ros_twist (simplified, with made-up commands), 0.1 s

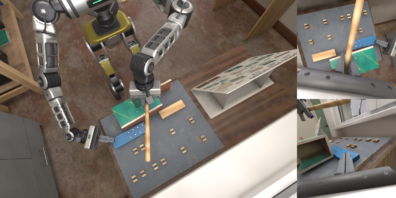R 586 -255 38, 58 81 -3, 81 -58 1, 1. L 569 -35 208, 32 -15 -94, -46 -89 -1, 12. Base. Camera 754 -88 806, -33 11 -94, 47 88 -6

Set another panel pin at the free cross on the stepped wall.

right_twist: {linear: {x: -0.011, y: 0.003, z: -0.005}, angular: {x: 0.00, y: 0.00, z: 0.00}}
right_gripper: {position: 0.000}
left_twist: {linear: {x: 0.000, y: 0.000, z: 0.000}, angular: {x: 0.00, y: 0.00, z: 0.00}}
left_gripper: {position: 0.000}
cmd_vel: {linear: {x: 0.000, y: 0.000}, angular: {z: 0.00}}
